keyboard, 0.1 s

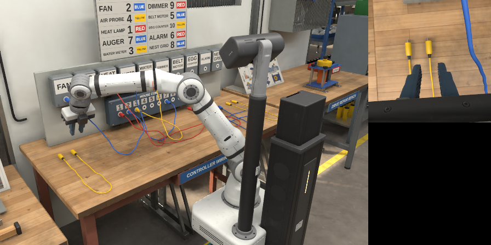R -413 531 1131, -29 90 34, 75 0 66, 25. Base. Camera 661, 0 40 92, 100 -1 0

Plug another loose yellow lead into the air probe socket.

> a5 f17 w6 z5
